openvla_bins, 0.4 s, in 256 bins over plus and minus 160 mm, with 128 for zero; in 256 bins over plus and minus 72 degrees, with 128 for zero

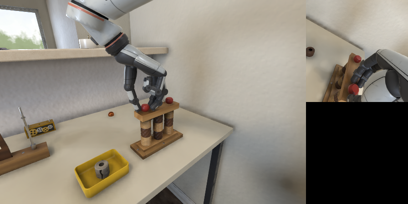R -26 9 487, 1 94 35, 89 -17 42, 28, tips 22 42 177, 34 92 177, 8 90 177, -14 61 80, -31 60 73. Base. Camera 360, -1 -93 -36

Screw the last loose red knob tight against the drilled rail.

129 127 129 127 56 100 58 128 127 127 128 129 129 128 130 128 128 125 132 128 126 131 128 128 128
